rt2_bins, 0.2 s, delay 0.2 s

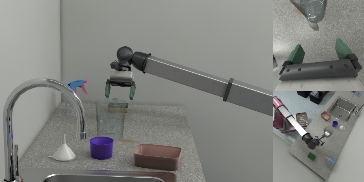R 597 -936 131, 47 33 -82, 58 -82 0, 94. Camera 1854 464 601, -68 -70 -23, -72 69 3

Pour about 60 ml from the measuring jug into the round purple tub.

0 142 139 118 133 122 128 91
